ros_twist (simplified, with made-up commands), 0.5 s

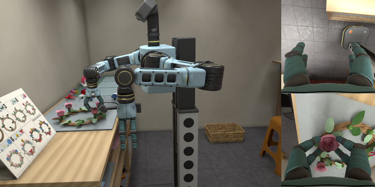R 408 -70 95, 3 -12 -99, 99 17 1, 36, tips 19 -25 130, 19 27 131, -19 26 130, -19 -26 131. L 202 501 158, 0 0 -100, 0 -100 0, 112, tips 19 66 131, 19 -66 131, -19 -66 131, -19 66 131. Base. Camera 181 1267 513, -4 -97 -25, -100 5 -5

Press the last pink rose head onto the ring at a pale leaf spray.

right_twist: {linear: {x: 0.000, y: 0.000, z: -0.006}, angular: {x: 0.00, y: 0.00, z: 0.00}}
right_gripper: {position: 0.019}
right_thumb: {thumb_x: 0.000, thumb_y: 0.024, thumb_z: -0.008}
right_index: {index_x: 0.000, index_y: -0.037, index_z: -0.016}
right_middle: {middle_x: 0.000, middle_y: -0.038, middle_z: -0.015}
right_ring: {ring_x: 0.000, ring_y: 0.038, ring_z: -0.016}
left_twist: {linear: {x: 0.000, y: 0.000, z: 0.000}, angular: {x: 0.00, y: 0.00, z: 0.00}}
left_gripper: {position: 0.112}
left_thumb: {thumb_x: 0.000, thumb_y: 0.000, thumb_z: 0.000}
left_index: {index_x: 0.000, index_y: 0.000, index_z: 0.000}
left_middle: {middle_x: 0.000, middle_y: 0.000, middle_z: 0.000}
left_ring: {ring_x: 0.000, ring_y: 0.000, ring_z: 0.000}
cmd_vel: {linear: {x: 0.000, y: 0.000}, angular: {z: 0.000}}
